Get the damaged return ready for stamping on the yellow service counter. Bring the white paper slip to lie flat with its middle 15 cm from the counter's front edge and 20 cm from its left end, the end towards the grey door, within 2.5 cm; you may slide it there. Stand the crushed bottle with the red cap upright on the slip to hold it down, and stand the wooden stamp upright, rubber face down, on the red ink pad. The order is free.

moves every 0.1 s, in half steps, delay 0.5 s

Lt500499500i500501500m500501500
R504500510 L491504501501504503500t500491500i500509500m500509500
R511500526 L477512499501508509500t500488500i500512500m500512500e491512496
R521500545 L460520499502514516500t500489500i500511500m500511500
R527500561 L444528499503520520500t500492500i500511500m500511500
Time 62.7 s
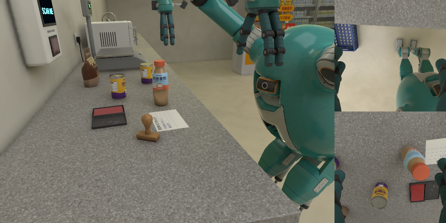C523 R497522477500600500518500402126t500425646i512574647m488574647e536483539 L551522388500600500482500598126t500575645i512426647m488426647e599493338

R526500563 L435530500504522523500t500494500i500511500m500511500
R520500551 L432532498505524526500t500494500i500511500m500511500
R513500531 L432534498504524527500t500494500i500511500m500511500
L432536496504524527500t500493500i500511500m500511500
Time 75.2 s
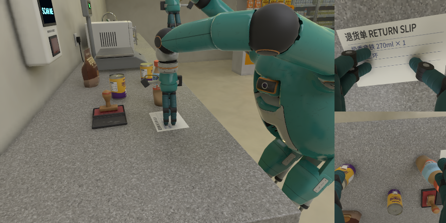C523 R504522494500600500518500402126t500425646i512574647m488574647e542485556 L499576423500600500494500600054t500536646i512465646m488465647e550509367

L519508417
L519508417m500497501
L519508415t500498499
L519508415
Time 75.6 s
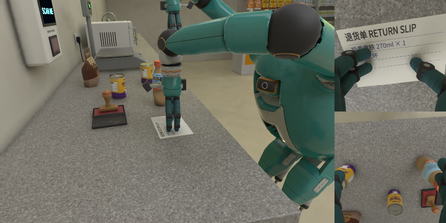C523 R504522494500600500518500402126t500425646i512574647m488574647e542485556 L502576411499600501494499600055t500537646i512465646m488466646e556509358

L519508417m500496501
L518508419t500499500
L517508421m500495501
L514508434
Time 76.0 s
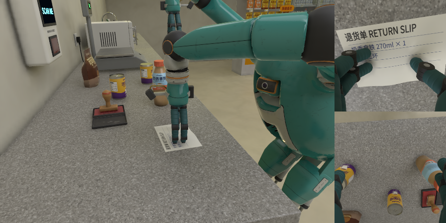C523 R504523494500600500518500402126t500425646i512574647m488574647e542485556 L506576391500600501494499600054t500537646i512465646m488467646e568511345

L511508453m500495501
L506508474i500499501m500495501
L503508488m500494501
Lt500499501
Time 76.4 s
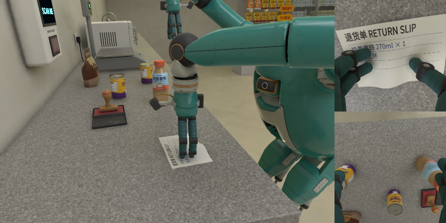C523 R505522494500600500518500402126t500425646i512574647m488574647e542485556 L509576374500600500494500600053t500536645i512465646m488467646e577513338

hold
hold
hold
R518500503 L500486500t500506500i500494500m500490500
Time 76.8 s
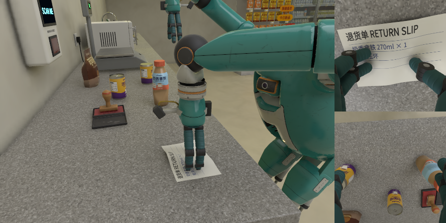C523 R505522494500600500518500402126t500425646i512574647m488574647e542485556 L511576367500600500494500600053t500536645i512465646m488466646e580513336

R541500506 L499460508t500508500i500493500m500489500
R565500511 L492436536501506503500i500495500m500496500
R576500514 L488432562501512503500t500503500m500502500
R568500514e517512533 L484438582500514504500i500500499e466470531
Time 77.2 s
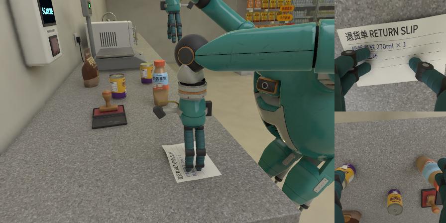C523 R505522494500600500518500402126t500425646i512574647m488574647e542485556 L511576366499600500494500600054t500535646i512464647m488464647e580513336

R550502509 L482448588500516504500e463468537
R526502506 L481454589500516504500t500499500
R510500502 L483456590502516505500
R502500501 L482456592502516505500
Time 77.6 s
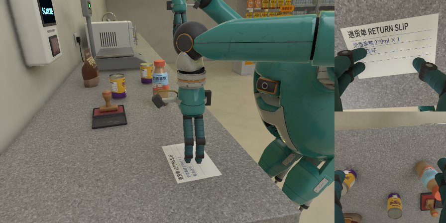C523 R513523495500600500518500402126t500425646i512574647m488574647e545485560 L511568369499600500496499600068t500542646i512459647m488455647e579511337

L482456592500516504500
L481454594500516504500
L482456592502516505500e465472559
L483456590502516505500
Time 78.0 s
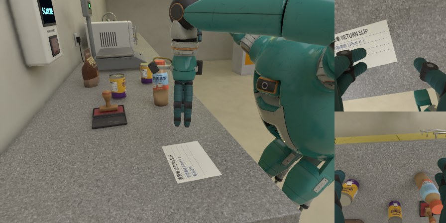C523 R524523498500600500518500402126t500425646i512574647m488574647e548487565 L507556388496600501507500600067t500543646i512459646m488458647e571505345

L483454590502516505500
L483454590502518505500
L482454592502518505500
L482456592501516507500
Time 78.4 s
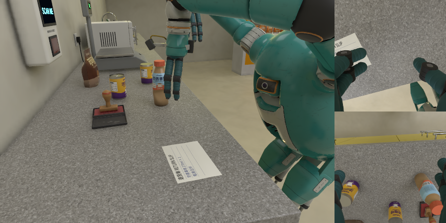C523 R524522498500600500518500402126t500425646i512574647m488574647e548487565 L503546408493600502520499598067t500542646i512459646m488458647e562501356

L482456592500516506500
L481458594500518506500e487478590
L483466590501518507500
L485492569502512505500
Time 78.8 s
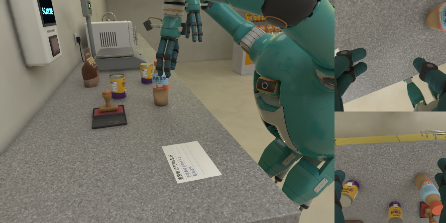C523 R524522498500600500518500402126t500425646i512574647m488574647e548487565 L500536428490599505532499595067t500542646i512459646m488458647e555495371

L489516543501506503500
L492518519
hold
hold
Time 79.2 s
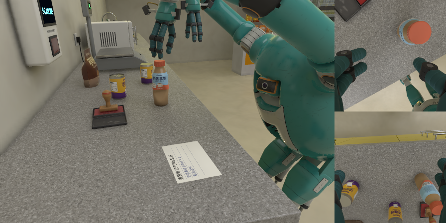C523 R524522498500600500518500402126t500425646i512574647m488574647e548487565 L496527449487599507544500590067t500542646i512459646m488458647e550491390

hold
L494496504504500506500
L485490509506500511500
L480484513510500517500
